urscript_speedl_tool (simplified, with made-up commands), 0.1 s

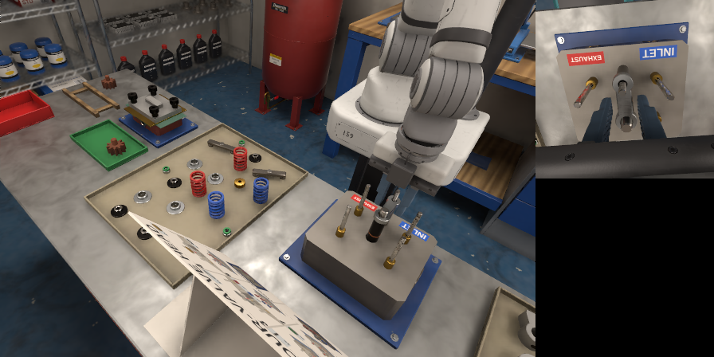R 246 406 385, 1 100 1, 76 0 -64, 29. Base. Camera 570, 4 68 73, 100 -6 0

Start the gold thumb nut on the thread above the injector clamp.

speedl(in_tool([-0.008, -0.028, -0.124, 0.00, 0.00, 0.09]), a=5)
rq_move(160)
set_base([0.000, 0.000, 0.00])
